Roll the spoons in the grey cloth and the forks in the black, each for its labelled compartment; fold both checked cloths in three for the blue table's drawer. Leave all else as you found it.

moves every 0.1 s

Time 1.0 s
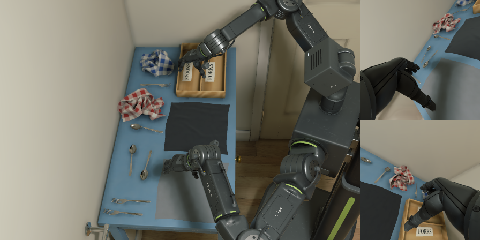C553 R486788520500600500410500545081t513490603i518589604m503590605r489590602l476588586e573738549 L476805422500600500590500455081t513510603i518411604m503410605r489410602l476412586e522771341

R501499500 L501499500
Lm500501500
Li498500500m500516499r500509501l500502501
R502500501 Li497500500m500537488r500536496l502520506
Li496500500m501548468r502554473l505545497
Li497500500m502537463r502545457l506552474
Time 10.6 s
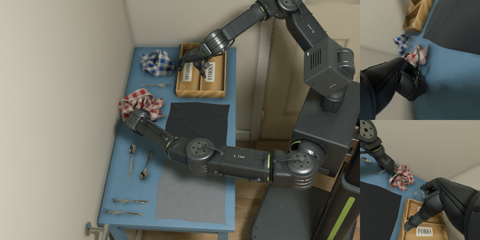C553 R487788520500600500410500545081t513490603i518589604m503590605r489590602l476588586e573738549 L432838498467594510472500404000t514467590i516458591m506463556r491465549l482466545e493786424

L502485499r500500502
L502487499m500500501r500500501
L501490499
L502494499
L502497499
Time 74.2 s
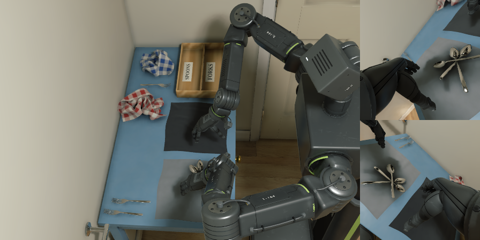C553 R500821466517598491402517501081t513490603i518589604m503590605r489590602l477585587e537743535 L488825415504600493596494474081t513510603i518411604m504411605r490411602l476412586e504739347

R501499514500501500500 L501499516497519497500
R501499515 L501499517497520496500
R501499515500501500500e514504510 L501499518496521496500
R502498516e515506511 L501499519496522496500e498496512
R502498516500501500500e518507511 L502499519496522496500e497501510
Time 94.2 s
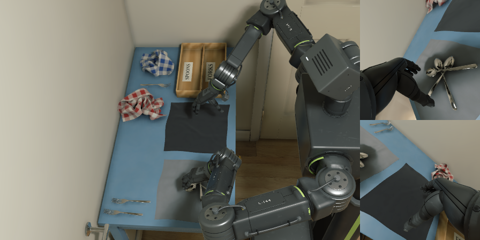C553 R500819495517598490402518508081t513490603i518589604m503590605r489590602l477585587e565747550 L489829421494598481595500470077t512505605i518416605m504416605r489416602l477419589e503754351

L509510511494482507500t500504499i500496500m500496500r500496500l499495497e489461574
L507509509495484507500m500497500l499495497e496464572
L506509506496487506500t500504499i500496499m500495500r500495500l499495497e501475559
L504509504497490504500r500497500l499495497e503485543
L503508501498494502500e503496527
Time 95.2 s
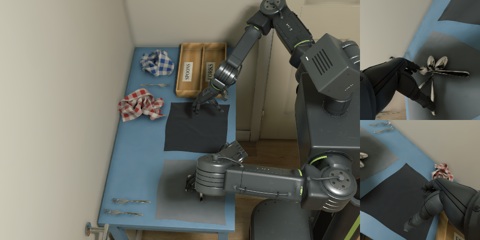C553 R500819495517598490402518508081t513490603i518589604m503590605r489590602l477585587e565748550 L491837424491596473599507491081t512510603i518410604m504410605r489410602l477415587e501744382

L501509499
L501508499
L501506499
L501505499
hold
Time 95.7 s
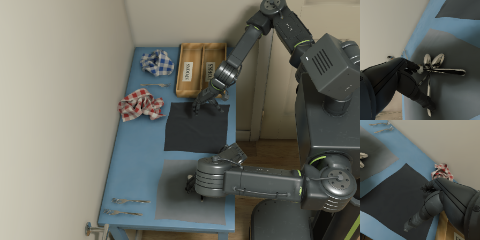C553 R500819495517598490402518508081t513490603i518589604m503590605r489590602l477585587e565748550 L492840424492596473599506491081t512510603i518410604m504410605r489410602l477415587e501746383

hold
hold
hold
hold
Lt500498501i500501501m500501500r500503500l500498499
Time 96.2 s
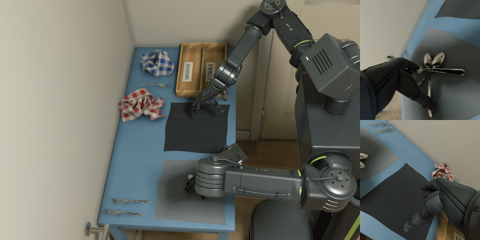C553 R500819495517598490402518508081t513490603i518589604m503590605r489590602l477585587e565748550 L492841424492596473599506491081t512510603i518410604m504410605r489410602l477415587e501747383

L500500498t500494502i500504501m500502500r500505500l499500500
L499500498t500496501i500505501m500505500
Lt500496501i500504501m500502500r500505500l500503501
L498499498t500492501i500507501m500504500r500506500l500504502
L497500498t500491502i500507501m500503500l501504502
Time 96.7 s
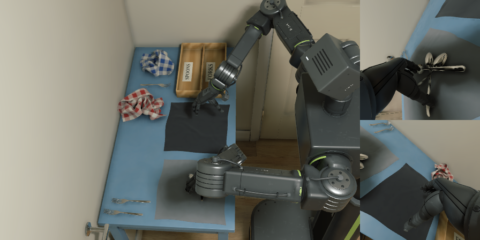C553 R500819495517598490402518508081t513490603i518589604m503590605r489590602l477585587e565748550 L491840424492596473599506491074t513502605i518417606m504415605r489419602l476418589e501747382

L497500498t500488502i500508501m500504500r500504500l500503502
L497500498t500494501m500503500r500503500l500503501
L497500498501500500500t500493500i500505500m500503500l500502501
L496501497501500501500t500499499i500503500m500501500
L496501497t500496499i500504500m500502500r500501500l500501501
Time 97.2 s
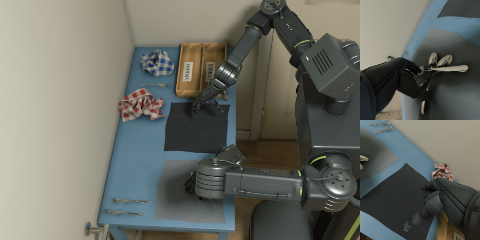C553 R500819495517598490402518508081t513490603i518589604m503590605r489590602l477585587e565748550 L489840424491596474599507491059t512493606i517424606m504419605r490422602l477421590e501746381

L496501496t500500499m500502500r500503500l500502501
L496501496t500497500i500503500m500503500l500503501
L497501496500500501500t501499500m500503500r500504500l500504501
L497501496i500502500m500503500r500504500
L498501496501500501500l500502500
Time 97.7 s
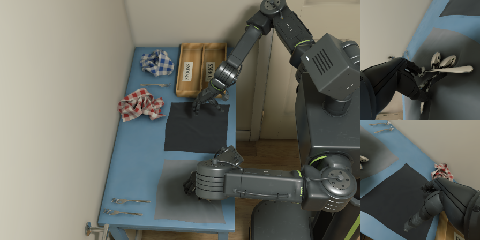C553 R500819495517598490402518508081t513490603i518589604m503590605r489590602l477585587e565748550 L487840423490596474599508491056t513493606i517427606m504423605r490427602l477426592e501746380

L498501495t500497499i500502500m500502500l500501500
L499501495t500495499i500502500r500501500l500501500e500499499
L499501494t500492499i500504500m500502500r500502500l500501500e500499499
L501501494500500501500i500505499m500504500r500504500l500504500e500499500
L501501493501500501500t500490499i500508499m500507500r500506500l500505500
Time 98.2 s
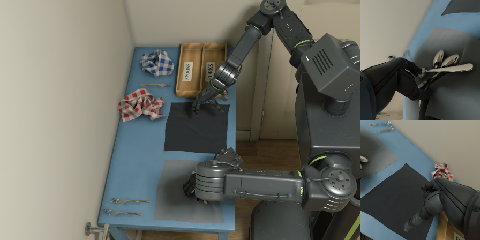C553 R500819495517598490402518508081t513490603i518589604m503590605r489590602l477585587e565748550 L487840421489596475599509491045t513486605i517431605m504427605r490431602l477429592e501746379

L502501492t500494499r500506500l500506500
L502501490i500506500m500506500r500506500l500506500
L502501489501500500500t500496499i500507500m500505500r500506500l500506500
L502501488t499505501i501499501r500499500l500499500
L502501488501500500500i501498501r500498500l500498500
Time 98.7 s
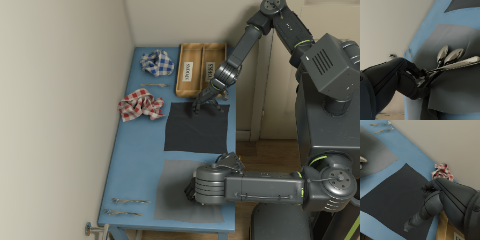C553 R500819495517598490402518508081t513490603i518589604m503590605r489590602l477585587e565748550 L487840418488596476599510491033t513482604i517438605m504435605r490437602l477435592e500745376

L502501487
L502501488501500500500t500501500m500501500
L502501488
L502501489501500500500m500502500r500501500l500501500
L501501490
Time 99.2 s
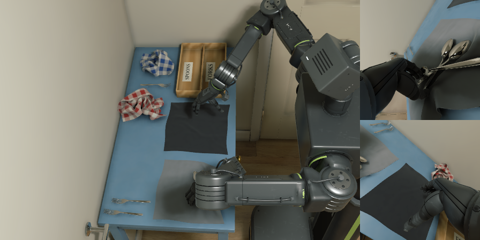C553 R500819495517598490402518508081t513490603i518589604m503590605r489590602l477585587e565748550 L488840413488597478599510491035t513484604i518436606m504436605r490436602l477434592e500745372

L501501491t499500500i500501499r500502500e500498496
L501500493l500501500e500498497
L501500494i500502499e500498498
Li500501500e500499499
hold
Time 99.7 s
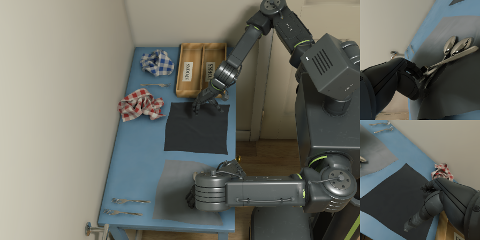C553 R500819495517598490402518508081t513490603i518589604m503590605r489590602l477585587e565748550 L488840411488597478599510491033t513483604i518438605m504437605r490437602l477435592e500744371

hold
hold
hold
hold
L501499499t500502500i500499500m500499500r500499500l500499500
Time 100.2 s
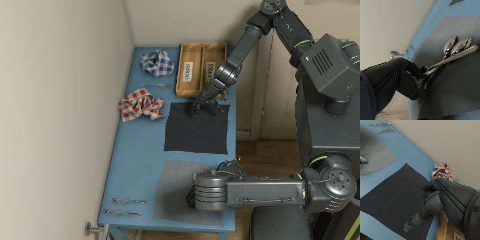C553 R500819495517598490402518508081t513490603i518589604m503590605r489590602l477585587e565748550 L488840411488597478599510491033t512483604i518438605m504437605r490437602l477435592e500744371

L501497499t500503500i500498500m500498500r500498500l500498500
L501494499t500504500
L501491499i500497500m500498500r500498500l500498500
L501489499t500501500
L501488499501500500500t500501500i500498500m500498500r500498500l500498500
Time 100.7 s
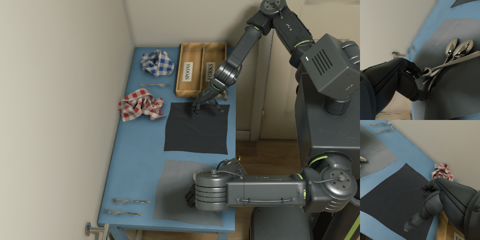C553 R500819495517598490402518508081t513490603i518589604m503590605r489590602l477585587e565748550 L488838411488597478599510491040t512487604i518435605m504435605r490435602l476433592e500742370

L502487495502500498500r500498500
L504485490504500495500t500502500i500498500m500498500r500497500l500498500
L506483483507499490500r500498500
L510482477510499486500t500503500i500498500m500498500r500498500l500498500
L511481473511499483500e516485436
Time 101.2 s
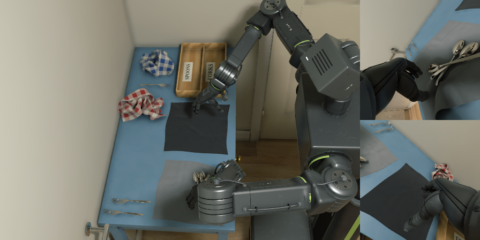C553 R500819495517598490402518508081t513490603i518589604m503590605r489590602l477585587e565748550 L490831406500599486600499492045t512489604i518432605m504432605r490432602l476430592e502736359

L512482473512500483500t500502500i500498500m500498500r500498500l501497500e521492431
L510485477510500485500e521497441
L508489483508500489500e519501454
L505493490
L502497495502500497500
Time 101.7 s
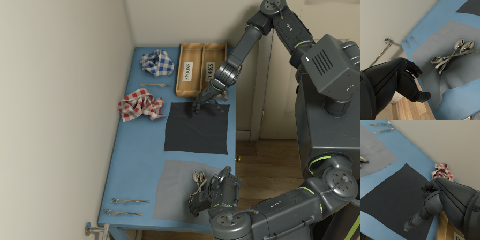C553 R500819495517598490402518508081t513490603i518589604m503590605r489590602l477585587e565748550 L494826399517599498598483491047t512491604i518431605m504431605r490430602l477428592e510734337

hold
hold
hold
R502500495t500502501i500497501m500497500r500497500l500501500 L502500499t500499500i500501500m500501500r500501500l500501500
R503501489501500501500t500504501i500498501m500499500r500494500l500499501 L503500499500500501500m499500500r500502500l500502500e501508494
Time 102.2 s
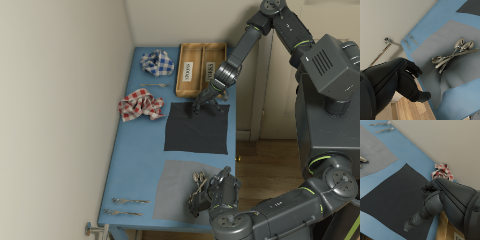C553 R500819494517598490402518508081t513490604i518588605m503588605r489588602l477585587e565748550 L494826398517598498598483491047t512490604i518431605m504431605r490430602l477428592e510734336

R505503479501499502500t500508502i500496501m500497500 L505501498500500502500t501494500i499503500m500501500e502512491
R506504469502499503500t500503501i500496500m500495500r500496500l500497502 L506501497501500503500t500498500i500502500m500502500r500502500l500502500e503514490
R508506459502498504500t500503500i500496500r500495500l500496502 L508503495501500504500t500496500i500502500m500501500e503513491
R510507452502498505500t500504500i500497499m500493500r500494500l500496502 L509503495501500504500t500493499i500504500m500503500r500502500l500502500e504515489
R512510446502497505500t500508499i500495498m500495500r500494500 L510504494500500505500t500499500i500500501m500501500
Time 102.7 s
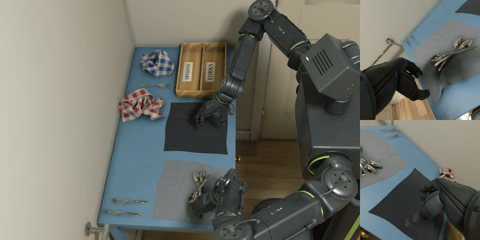C553 R503821480512599493401512507070t513498605i517579607m503581605r489579602l477580590e555748547 L497827397513599499599487491037t512484604i518435605m503433605r490433602l477431592e512739332

R513511443502497505500t499505499m500493500r500494500l500496502 L510504494500500505500t500496500i500503500m500502500r500502500l500502500
R513512440503497505500i500494499m500495500r500494500l500496502 L511505494500500506500t500503501i500501500m500502500
R513512440503497505500t500505500i500496500m500493500r500494500l500496501e441518454 L511505494501500505500t500501500i500502500m500503500r500502500l500502500
R513512441502497505500t500506500i500494500r500494500l500495501e443515446 L511505494501500505500
R513512444502497505500t500506500i500494500m500493500r500495500l500496500e443501435 L510505494501500505500t500499500i500501500m500502500r500502500l500502500
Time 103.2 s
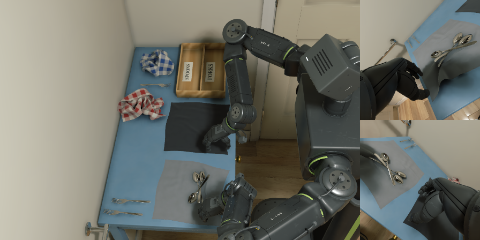C553 R508827456505600497400505503053t513506604i517571605m504572605r489570602l477571593e531755530 L500829395505600499599495491036t512485604i518436605m503436605r490435602l477434592e513744329

R512512450502497505500t500505500i500495500r500495500l500498499e446485428 L509506495500500504500t500496500i500502500m500501500
R510512458502498504500t500505500i500495500m500493500r500495500l499498499e453475426 L508506496500500504500t500499500i500502500m500502500r500502500l500502500
R507512469502498503500t500505500i500495500r500495500l499494499e467480439 L506506497t500497500i500502500m500501500r500502500l500502500
R505511479t500504500i500495500m500495500r500495500l499498499e480489456 L505506498500500502500t501493499i500505499m500503500r500502500
R503511488t500504500i500496500m500495500l500497500e489494471 L503507500t500499500i500501500m500501500
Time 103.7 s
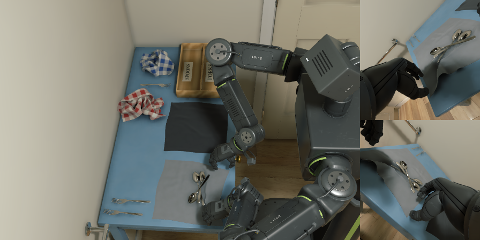C553 R511832440500600500400500500038t513513604i517563605m504564605r489563602l477566592e513749503 L503832393500600500600500491027t513479604i518440605m503439605r490438602l477436592e513748328

R503511495t500504500i500497500r500497500l500497500e494499481 L502509501500500501500t500495500i500503500m500502500r500501500l500501500
R502512498t500504500m500497500e495498486 L501511501t500503500i500499500
R502513500t500504500i500498500e497502489 L501512500t500502500m500499500r500501500l500502500e501513499
R501513500i500498500e497504491 L501513500i500499500m500501500l500501500e503517497
R501513500t500501500i500499500m500499500r500499500l500499500 L501514500t500501500m500499500r500501500l500501500e503517496
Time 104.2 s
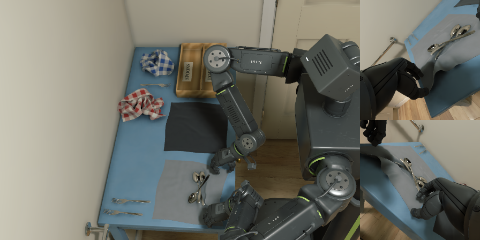C553 R511837439500600500400500500030t513518604i517559605m504560605r489561602l477563592e511749496 L503837393500600500600500491029t513481604i518440605m503440605r490439602l477438592e513752328

R501512500t500502500 L501513500t500495500i500502500m500502500e504517496
R501511500t500506499i500497500m500498500l500499500 L501512500t500499500i500501500r500501500l500501500e504515496
R501508500t500501500i501500500m499500500 L501509500t500497500i500502500m500501500
R501505500t500505500i500497500m500498500 L501506501t500502500i500500501
R501503500t500498500i500501500m500500501 Li500500501
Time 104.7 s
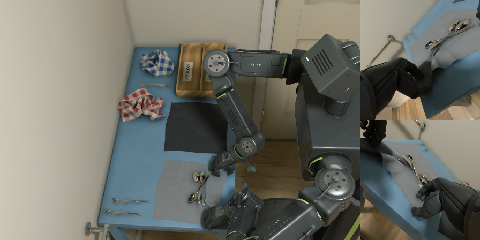C553 R511841439500600500400500500024t513522604i518558605m503559605r489560602l476562592e511752495 L503841393500600500600500491025t513479604i518442605m503441605r490440602l477439592e514758327

Rt500499500m500499500 Li500499500
Rm500501500
hold
Ri500502501
hold
R501501501500500500500t500501500i500501500r500495500l500495500 Lr500504500l500504500
Rt501507499i500497499m500498500r500494500l500494500 Lt500494499i500502500m500501500r500506500l500506500
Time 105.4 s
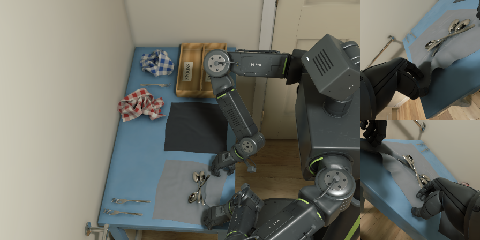C553 R511841439500600500400500500025t513521604i517558605m503559605r489558602l476559592e511752495 L503841393500600500600500491026t513480604i517442605m503441605r490442602l477441592e514758327

Rt501513497i500494498m500497499 Lt501488498i500505499m500503500r500505500l500505500
Rt501514497i500493499m500496500 Lt501486496i500507498m500504499
Rm500497499r500498500l501498500 Lt501489497i500507498m500504499r500502500l500502500
Rt500506499i500496500m500497500r500498500l501498500 Lt500493498i500505499r500502500l500502500
Rt500504499i500496499m500497500r500497500l500497500 Lm500502500r500502500l500502500
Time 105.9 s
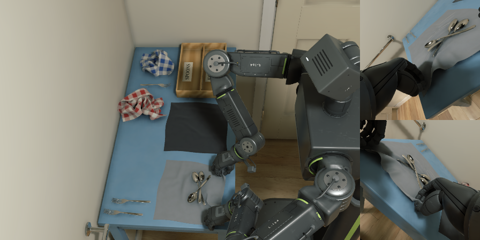C553 R511841439500600500400500500004t514535601i517550604m503554604r489553602l477554592e511752495 L503842393500600500600500491005t514465601i517450603m503446604r490447602l477446592e514759328

Rt500503499m500497500r500497500l500497500 Li500502500m500502500r500502500l500502500
Rt500503499i500497499m500497500r500497500l500497500 Lt499510504i500497502m500501502r500499500l500499500
Rr500497500l500497500 Lt499506503m500498502r500501500l500501500
Rm500498500 L501500500t499507503i500496502m500499501r499500500l501500500
Rt500503499i500496500 Lt500502501i500498501r500503500l500503500
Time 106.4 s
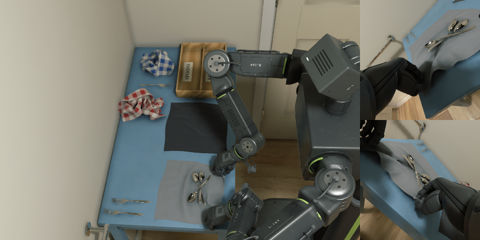C553 R511841439500600500400500500000t514537601i518549603m503550604r489549602l477550592e511753495 L503841393500600500600500491010t513470604i517449605m504447605r489448602l477447592e514758328

Rr500499500l500499500 Lt501496499i500502500m500501500r500503500l500503500
Rt500504499m500498500r500499500l500499500 Lt501490497i500505499m500503500r500503500l500503500
Ri500496499r500498500l500498500 Lt501488496i500506498m500504499r500502500l500502500
Rt501505499i500495499m500498500 Lr500502500l500502500
Rm500498500r500498500l500498500 Li500503499m500502500r500502500l500502500
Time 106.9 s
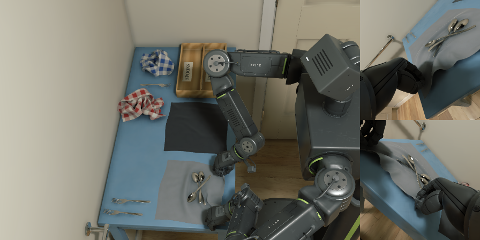C553 R511841439500600500400500500000t513537602i518548604m503549604r489547602l477548592e511752495 L503842393500600500600500491000t513461601i517453604m504450604r489452602l477451592e514758327

Rt501506498 Lt499508504i500498502m500499502r500500499l500500499
Rt501507498i499494498m500497500r500498500l500498500 Lt500508503i500496501m500498501r500501500l500501500
Lt500501501i500500501m500500501r500501500l500501500
Lt500503501i500499501r500500501l500500501
Rt501508497i500493498r500498500l500499500 Lt500497499i500501500r500502500l500502500
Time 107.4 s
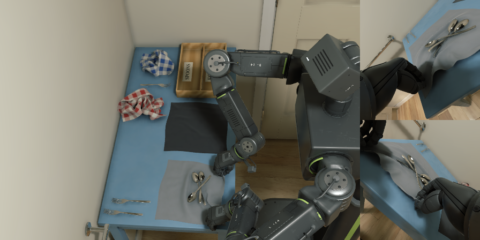C553 R511841439500600500400500500000t513537602i517548605m503547605r489545602l476546592e511752495 L503841393500600500600500491002t513466604i517453605m504451605r489453602l477452592e514758327

Rm500497499 Lt501492497i500504498m500502499
Lt501487495i500506498m500503499r500502500
Rl501499500 Ll500501500
Ri499492498 Lt501492497
Lr500501500l500501500
Rt501509497i499492497 Lt500506503i500500501m500500501r500503500l500502500
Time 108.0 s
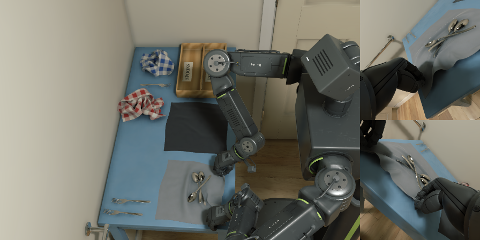C553 R511841439500600500400500500000t513536603i518547605m503546605r489543602l477545592e511752495 L503841393500600500600500491000t512461602i518454605m504453604r489456602l477454592e514758327

Rm500497499r500499500l500499500 Lt500503503i500503501m500503501r500506500l500505500
Rt501510496 Lr500506500l500505500
Lt500497501i500505500m500504501l501505500
Lt501495500i500506499m500505500
Li500506498m500505500
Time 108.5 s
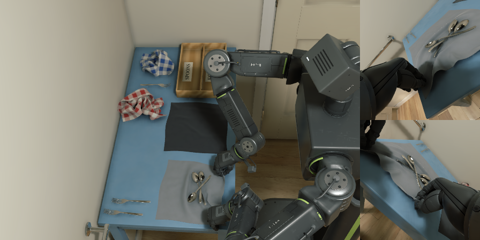C553 R511841439500600500400500500000t513537603i518548605m503546605r489542602l477544592e511752495 L503841393500600500600500491000t512463605i518457606m503458606r489462603l477460592e514758327

Lt501495499i500503499m500502500
Lt501488497i499506498m500502499
Lt502482494i499508497m500503498
Lt503480492i498510496m500504498
hold
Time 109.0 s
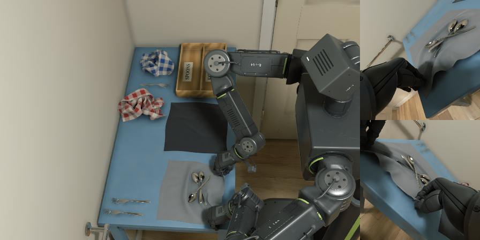C553 R511841439500600500400500500000t513537603i518548605m503546605r489542602l477544592e511752495 L503841393500600500600500491000t511461605i518457606m503459605r489462603l477461592e514758327

R500499501500500499500 L500500500500500499500
R500497501500500498500 L499498500500500498500m501504498
R499494502500500495500 L498494499500500495500
R498490503500500493500 L498490500499500494500
R498488504500500492500 L498487500499500493500
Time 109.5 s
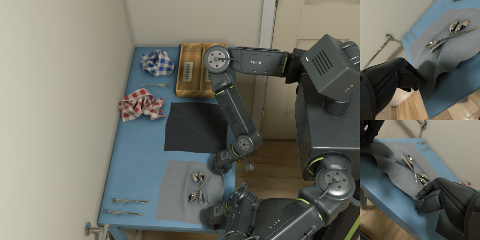C553 R511839440506600500400506500000t513537603i518548605m503546605r489542602l477544592e511750496 L502839393505600499599495491000t511460604i517457606m503458606r489462603l477461592e515756327

R498487504500500492500 L498487500499500492500
R498489503500500493500 L498488500500500493500
R498491502500500495500 L498491500500500494500t502501500i501502499m500500499r500496500l500497500
R499494501 L499494500t502503500l500496500
hold
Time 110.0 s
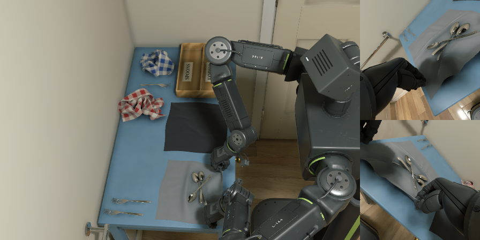C553 R510835441514599500401514500000t513537603i518548605m503546605r489542602l477544592e512744499 L502835393514599499599486491000t512463605i518456606m503458605r489459602l477458592e515751325

Lt501498499i500504499m500501500
Lt501496499i499504499m500501500
hold
Lt501498499i499502499
Lt501499499
Li500501500
